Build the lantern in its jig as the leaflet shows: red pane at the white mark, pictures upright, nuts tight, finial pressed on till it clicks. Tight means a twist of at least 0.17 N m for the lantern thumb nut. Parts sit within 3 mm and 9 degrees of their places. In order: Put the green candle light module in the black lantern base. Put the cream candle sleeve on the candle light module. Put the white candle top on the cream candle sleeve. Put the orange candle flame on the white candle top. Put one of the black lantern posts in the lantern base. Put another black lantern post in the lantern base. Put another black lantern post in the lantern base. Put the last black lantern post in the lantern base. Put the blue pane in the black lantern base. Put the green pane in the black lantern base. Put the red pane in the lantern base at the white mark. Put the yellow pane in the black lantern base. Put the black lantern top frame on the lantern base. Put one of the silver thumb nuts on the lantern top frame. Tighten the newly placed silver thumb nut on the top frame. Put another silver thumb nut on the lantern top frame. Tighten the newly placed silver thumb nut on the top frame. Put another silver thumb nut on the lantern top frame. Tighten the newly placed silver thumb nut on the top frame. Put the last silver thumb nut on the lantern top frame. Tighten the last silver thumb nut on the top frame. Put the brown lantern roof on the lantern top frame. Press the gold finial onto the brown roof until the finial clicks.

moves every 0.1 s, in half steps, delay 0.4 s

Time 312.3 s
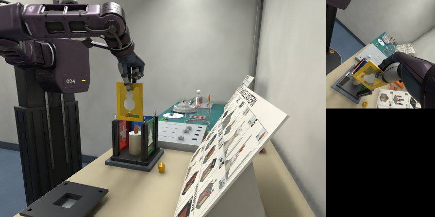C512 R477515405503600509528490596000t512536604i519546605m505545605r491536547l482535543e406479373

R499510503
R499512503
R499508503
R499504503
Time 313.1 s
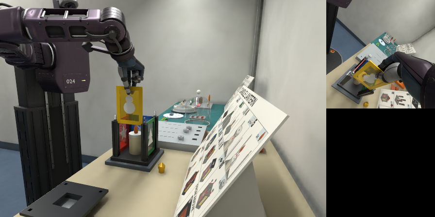C512 R477518405503600509527490596000t512536604i519546605m505545605r491536547l482535543e406480373

R501530504499502498500t501522489i498488494m499489494e493506497
R501546504t500518492i497491496m499491495
R499556503t500516493i495493497m500493496
R499562503t501514495i498493497m501494497r500501500
R499564503t501512495i499493497
R499564503t501510496
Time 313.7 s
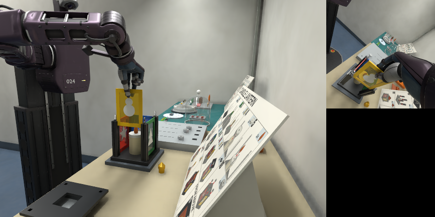C512 R477521405504600509527490596000t513535604i523545605m505545605r491536547l482535543e406481373

R499564503i499494498m500494498e502530499
R499558503t500510497i499495498m500495498e503522501
R499546503t500510497
R499526503t500509497
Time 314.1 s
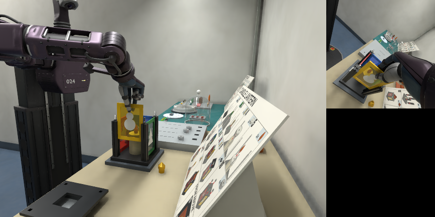C512 R477533405504600509527490596000t512535604i520546605m504546605r491536547l482536543e406487372

hold
hold
Rm500496498
hold
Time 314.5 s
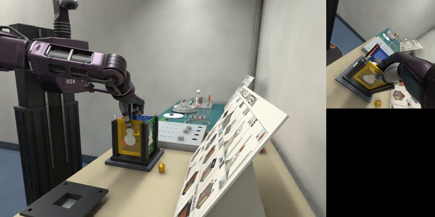C512 R477545405504600509527490596000t512534605i520546605m505546605r491536547l482536543e407492372

Rt500504499i499498499m500498499
Rt500499500i500499500m500499500
Rt500498500i500502500m500502500
Rt500496500i500504500m500504500
Rt500489500i500511500m500511500r500500501l500500501
Rt500478499i500519500m500520499r500498505l500498504
Rt501479499i500520500m500520499r500499503l500499503
Rm500514500r500498505l501498504
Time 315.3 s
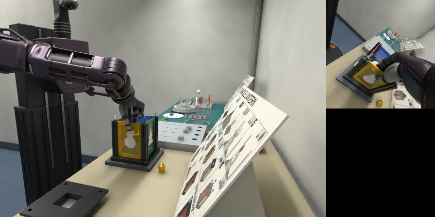C512 R477546405504600509527490596001t512532605i520546605m505546606r491536547l482536543e407493372

Ri500506500m500506500r500499504l500500502
Rt500498500
Rl500500501
Rr500500501l500500501
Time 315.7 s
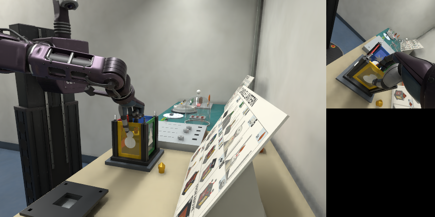C512 R477546405504600509527490596037t512515605i520564605m505564605r492535551l482534546e407493372

R498486501r500500501
R498460501500502500500l500500501
R490444488500512500500
R474446467499532503500
R459468445499550503500
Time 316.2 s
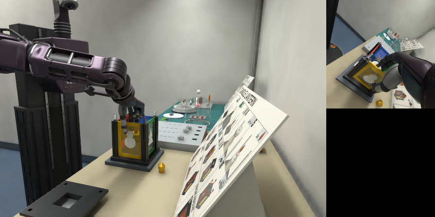C512 R477546405504600509527490596049t512508604i520570605m505570605r492534555l482534548e407493372

R451500436499558503500e405486479
R449526433498562504500e404494484
R452536434499562506500e412502490
R451540432499564506500e416508495
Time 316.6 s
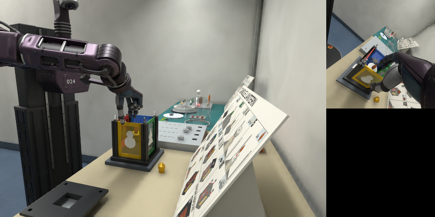C512 R475537402504600508537491593049t512508604i520570605m505570605r492534555l481534549e401489371

R450540430498564504500e416506500
R449538433498562504500e424502504
R449538433498562504500
R452538434498562504500
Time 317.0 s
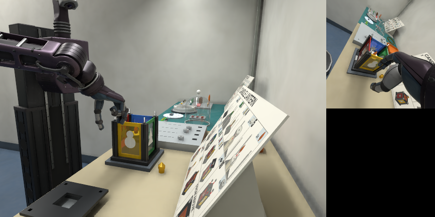C512 R465540389505600506572493569049t512508604i520570605m505570605r492534555l481534549e383487367

R452538431498564504500
R453536433498562504500
R455534439498558504500
R460538447498552504500
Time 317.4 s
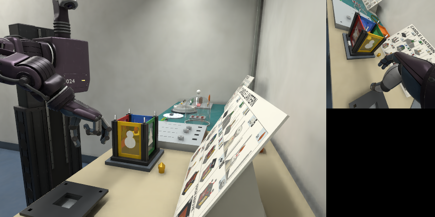C512 R454548374504600503595496532049t512508604i520570605m505570605r492534555l481534549e368488368

R471544459498540504500
R482540476499524503500
R493528490
R499516498
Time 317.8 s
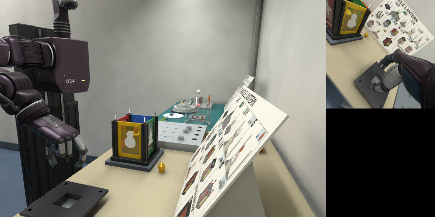C512 R445556360502600501599498490049t512508604i520570605m505570605r492534555l481534549e359490370

hold
hold
hold
R491510504498504501500
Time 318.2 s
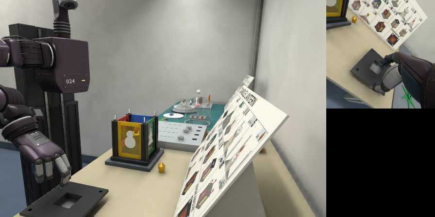C512 R440563354500600501596500471049t512508604i520570605m505570605r492534555l481534549e357492370

R483522504498506501500
R483534504
R491534504500502500500
R498524504
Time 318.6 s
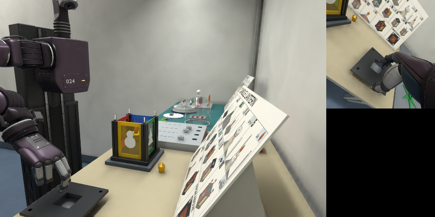C512 R440564354500600500596500471049t512508604i520570605m505570605r492534555l481534549e358493370

R498514504
hold
Rm501501502
R498512501
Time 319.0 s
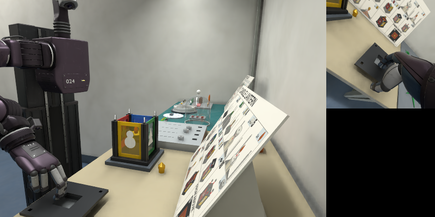C512 R438570354500600500595500468049t512508604i520570605m505570605r492534555l481534549e357494370

hold
Rm501501503
R499502503
R499484503m501502503
R507478503503500505500
